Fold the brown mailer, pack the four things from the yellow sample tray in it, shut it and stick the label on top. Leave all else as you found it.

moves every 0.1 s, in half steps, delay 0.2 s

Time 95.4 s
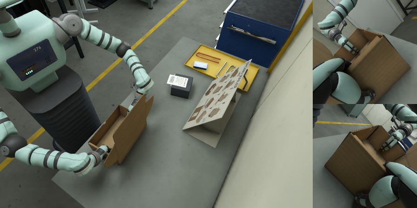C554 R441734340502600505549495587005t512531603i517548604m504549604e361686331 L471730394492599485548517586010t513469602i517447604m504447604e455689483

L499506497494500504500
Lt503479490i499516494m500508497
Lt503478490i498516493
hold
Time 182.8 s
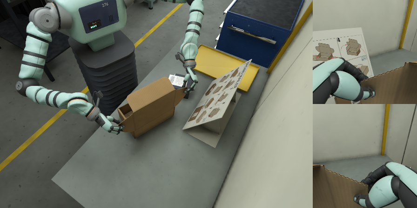C554 R465690357565571528539500408003t513530604i518544606m503545606e359670396 L538690408451571449427500569002t513468605i517455606m503452606e552626512

Rt501512495i499492496m500495497 Lt505467481i499519489m501511494
Rt503523488i498484491m501490495
Rt504531482i498481488m501488494 Lt505470483
Ri498482489m501491495 Lm500511494
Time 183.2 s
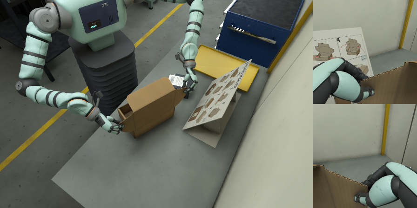C554 R465690357565571528539500408000t513531604i518541605m503543605e359670396 L538690408451571449427500569000t512464604i517456605m504453605e552626511

Rt504530484i498480489m500489495
hold
Rm499488494
hold
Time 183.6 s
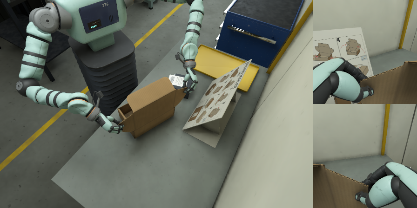C554 R465690357565571528539500408000t513533603i517541605m507543605e359670396 L538690408451571449427500569000t512465604i517456605m504453605e552626511

hold
R492498518501518496500 L484498516497480503500e500524519
R486498537503538492500 L469498530494462504500e498556537
R486498548501544490500 L460498531490456505500e492582537
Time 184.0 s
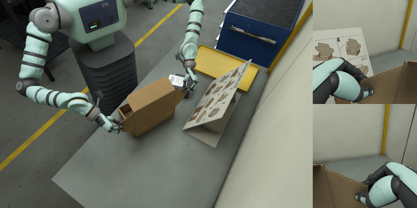C554 R464690358567570524534500406000t513533603i517541605m505543605e359672398 L537690409454570445423500564000t512464604i517456605m504453605e552628513

R492500550502546488500 L456500525487456506500e482598523
R502500551501544485500 L449500515487456506500e470610509
R513500551499544485500 L446500505485458506500e455624496
R520500549499542485500 L444502498484458503500e437634486
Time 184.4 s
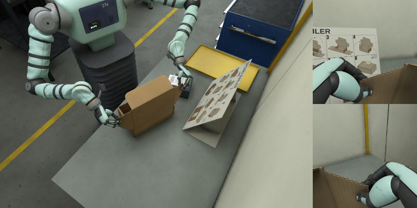C554 R461690366576565503505500400000t512533603i517542605m505543605e362687415 L531690414471565430408500539000t511463603i516455605m504453605e549647520

R526502549499540485500i498478488m499492496 L444502492482460503500t505471483i500521488m500509496e417638477
R532504544497536484500e558530572 L446504486484466503500e406624471
R534506543497530484500e545516549 L449506483485470501500e403604470
R529510541498522487500t501530483e532510542 L449510487487476502500i500521489e408580478
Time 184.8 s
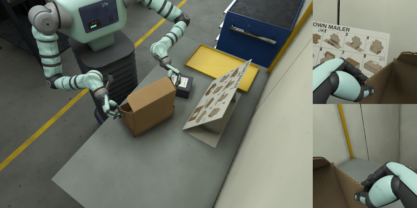C554 R465690375579557478473499404000t515532604i517543606m504541604e375697434 L521690414493556417400501509000t515464604i516454605m504455604e533674516

R520518540497514489500e518508542 L451518494487484502500e423560491
R511526542497506489500t498530484m501490495 L454526504489490503500e432548509
R504532539497500489500t501529484m501488493 L461534510489494503500e434544522
R499538534499494489500 L466540514489496503500e436538529
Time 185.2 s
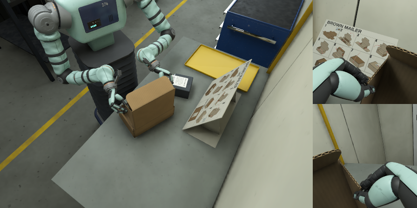C554 R468693383578548460455498411000t516532604i518547607m502544606e378699443 L513693414511547413401502488001t516463604i516449606m503451606e515688515

R496542530499492489500 L470544513491496503500e434534533
R496540526499490489500 L477544511492496504500e430528534
R495542522499488489500m498484491 L483546513492494504500e426524532
R492544516501486490500e460496508 L487546513492494504500e422520531
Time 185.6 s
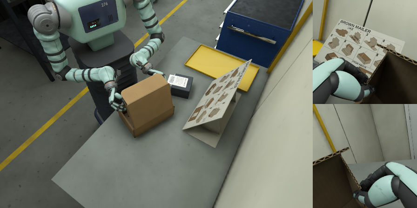C554 R465700388580542458454498411002t518532604i518547607m507546606e371700448 L508699419518540410402502481000t517463603i517448606m503451606e499696522

R490544511501484492500e463496515 L492546512493494502500e419516528
R486538504502482494500m501486492e461494510 L499540515495494503500e429508525
R484530497504480495500e460492499 L508532515497496503500e442504521
R491518497503484497500t507529484m502487493e470492494 L508520509497498501500e466500514
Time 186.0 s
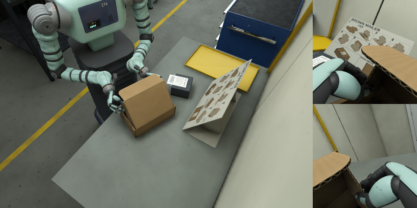C554 R461709391586535463461498408001t512532603i518547607m502545606e364699452 L507708423527535410404501472000t517462603i517450606m503453606e482700528

Re482496492 L501512503e490500505
hold
hold
R499496502t504525489i498482492m500491496
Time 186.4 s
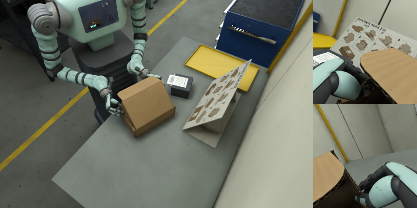C554 R460712390588534467465499406001t514531604i518544606m504544605e361698452 L508710425528533410405501470000t517462603i517452605m503453605e477700530

R499496504t501509497i499494498m500497499e496498507
Rt500500499i500501500m499500500e497500514
R497496503t500500499m500501499
Rt500500499i500502500m500502500
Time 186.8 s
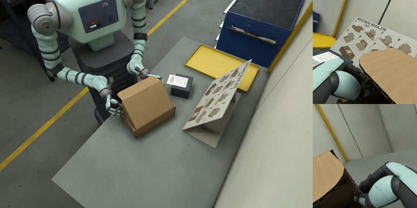C554 R460711391588535468466499406004t513528604i518545606m505544606e361698454 L508711425528533410405501470000t517462603i517452605m503453605e477700530

R497496501t501499500i500502500m500503500
Rt501496500i500507499m500508500
R496498505t501489500i500515498m500513500
R484496524t500481500i500518498m500517500e487496534
